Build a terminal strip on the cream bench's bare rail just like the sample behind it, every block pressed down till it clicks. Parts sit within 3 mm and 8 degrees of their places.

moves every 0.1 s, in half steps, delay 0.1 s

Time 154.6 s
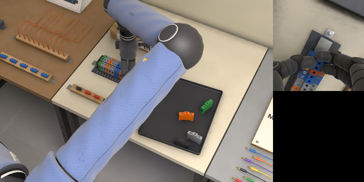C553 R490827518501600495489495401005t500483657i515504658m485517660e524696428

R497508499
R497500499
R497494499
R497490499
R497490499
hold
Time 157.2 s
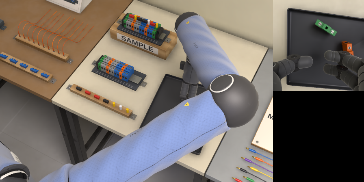C553 R549822485500600499465499406021t500477659i515521660m485521660e549694383

R560498464500508500500
R535502480
R513504491
R501504497
R497500499
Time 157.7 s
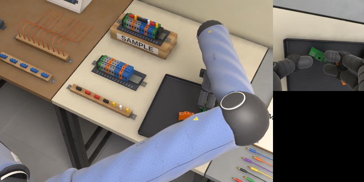C553 R563823477500600500460500408021t500477659i515521660m485521660e553696374

hold
hold
R497502499
R497510499500502500500
R497516499
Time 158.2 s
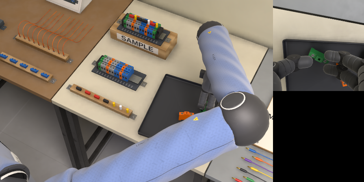C553 R563823477500600500460500408021t500477659i515521660m485521660e553696374

R497516499
R497514499
R497510499e509522499
R497504499e511526498
R497502499e511526495
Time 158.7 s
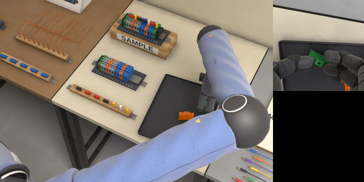C553 R563828477500600500459500409021t500477659i515521660m485521660e554700375

Re508520497
hold
Rt500501500
hold
Rt500505500i500496500m500496500
Ri500495500m500495500
hold
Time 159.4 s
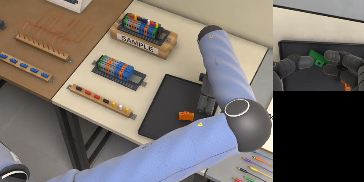C553 R563828477500600500459500409019t500479658i515520660m485521660e555702374

Rt500503500i500495500m500495500
Ri500495500m500500501
Rt500499500i500495500
Rt500498500i500495500m500501500
Ri500495500
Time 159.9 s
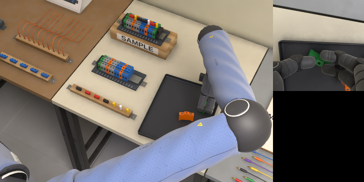C553 R563828477500600500459500409010t500483658i515512660m485517660e555702374

Rt500500501i500500499m500499500
Rt500503500i500500499m500498500
Rt500505498i500499498m500496498
Ri500497498m500495498
Rt500505498i500497499m500494498
R497496499
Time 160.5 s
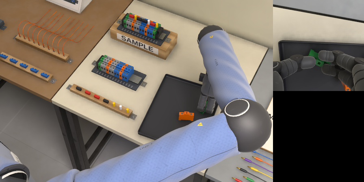C553 R563828477500600500459500409007t500483658i515508658m485517660e555702374

R497490499
R497482499
R497468499i500500501m500494498
R494444502
R487426506t500504498
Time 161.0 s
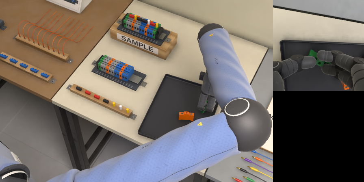C553 R563826476500600500459500409006t500484658i515506658m485518660e555701373

R464432518500496500500
R439448535500492500500
R417474549497488499500t500505498i500499500m500493497e477482553
R403488556497488499500e475488564
R396496560498486501500e474494567
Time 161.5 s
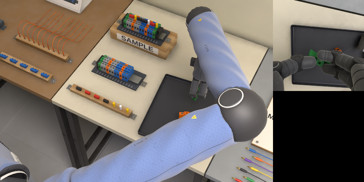C553 R552812483500600500464500407006t500484658i515506659m485517661e551693378

R395498558500486500500m500492497e474498567
R396498557500486500500e472500568
R395496558501488502500e470502572
R393498559499488503500t500506497i500499499e467502574
R393500559499486503500m500491496
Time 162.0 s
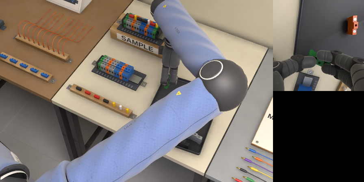C553 R526811498500600499475499403005t500484659i515506659m485517661e543691395

R395510558498486501500
R401520557500488500500i500499500
R414538551501488502500
R429550541501490502500
R453546523t500506496m500491495e484530541
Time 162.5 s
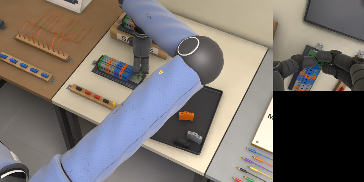C553 R500816513499600498486498401004t500484659i515504658m485517661e533694415

R476528511
R492510503
hold
R497498499500498500500
hold
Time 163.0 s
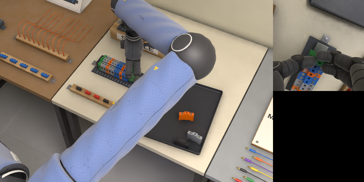C553 R494823516499600498488498401004t500484659i515504658m485517661e530698421

hold
R495500503499502498500
R490504506
R489506505
R492508503499500498500
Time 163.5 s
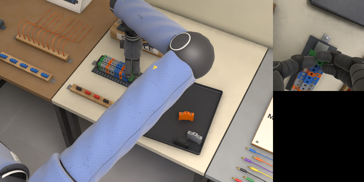C553 R493824517499600497489497401004t500484659i515504658m485517661e529698422

R496510500
R497512502
R497512502
R496512500
R497516499
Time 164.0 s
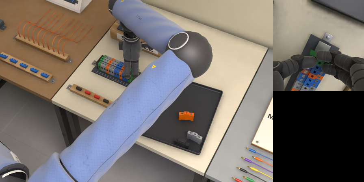C553 R492826517500600497488497401004t500484659i515504658m485518661e529699424

R497518499
hold
Rt500506498m500490498
R497506499
R497498499
R497494499
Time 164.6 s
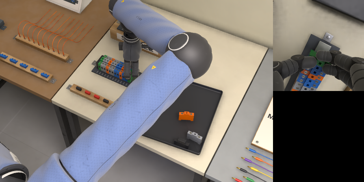C553 R492827517500600497488497401004t500485658i515504658m485519660e529700424

R497490499
R497490499
hold
hold
R498484497t500503498m500495498
